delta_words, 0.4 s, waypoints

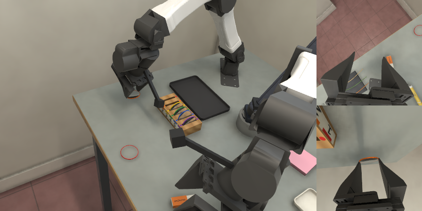R -47 574 707, -39 84 38, -70 -1 -71, 49. L 65 464 267, -52 85 -10, 23 25 94, 75. Camera 621, 4 66 75, 100 -6 0

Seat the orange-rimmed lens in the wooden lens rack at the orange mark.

R right 46 up 30 near 13 tipnear 21 cw 4 tipright 17 close 3
